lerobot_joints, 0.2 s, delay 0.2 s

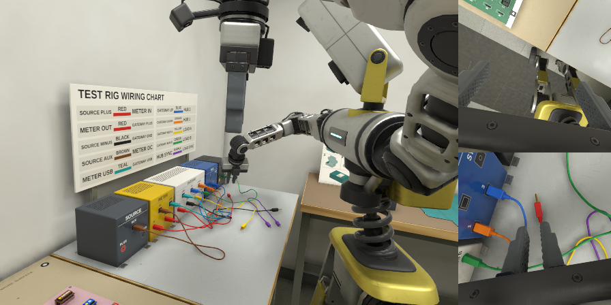R joints 72 84 -92 112 51 -82 112, 374 -495 97, 14 -48 -87, -96 -27 0, 16. L joints 139 54 -101 106 -54 110 -125, 343 242 423, 0 0 -100, 0 -100 0, 110. Torso joints 481. Base. Camera 329 635 453, 5 -98 -20, -100 -7 6
{"right_j1.pos": 71.9, "right_j2.pos": 83.7, "right_j3.pos": -92.0, "right_j4.pos": 112.5, "right_j5.pos": 50.9, "right_j6.pos": -81.8, "right_j7.pos": 111.6, "right_grip.pos": 14, "left_j1.pos": 138.5, "left_j2.pos": 54.4, "left_j3.pos": -100.7, "left_j4.pos": 106.1, "left_j5.pos": -54.2, "left_j6.pos": 109.5, "left_j7.pos": -124.6, "left_grip.pos": 100, "t1.pos": 480.9, "forward.pos": 0.0, "left.pos": 0.0, "turn_left.pos": 0.0}

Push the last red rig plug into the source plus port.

{"right_j1.pos": 70.5, "right_j2.pos": 83.3, "right_j3.pos": -92.7, "right_j4.pos": 111.9, "right_j5.pos": 50.1, "right_j6.pos": -81.1, "right_j7.pos": 113.9, "right_grip.pos": 14, "left_j1.pos": 138.5, "left_j2.pos": 54.4, "left_j3.pos": -100.7, "left_j4.pos": 106.1, "left_j5.pos": -54.2, "left_j6.pos": 109.5, "left_j7.pos": -124.6, "left_grip.pos": 100, "t1.pos": 480.9, "forward.pos": 0.0, "left.pos": 0.0, "turn_left.pos": 0.0}
